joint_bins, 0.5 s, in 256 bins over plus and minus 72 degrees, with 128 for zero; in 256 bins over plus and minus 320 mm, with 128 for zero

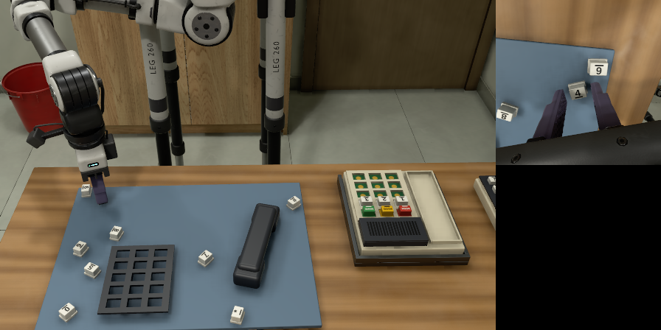R joints 94 102 -92 125 -81 82 101, 576 -207 35, 0 0 -100, -95 -33 0, 32. Torso joints 571. Base. Camera 1336 58 725, -77 2 -64, 2 100 0

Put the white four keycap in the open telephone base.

128 127 127 128 127 127 128 36 128 128 128 128
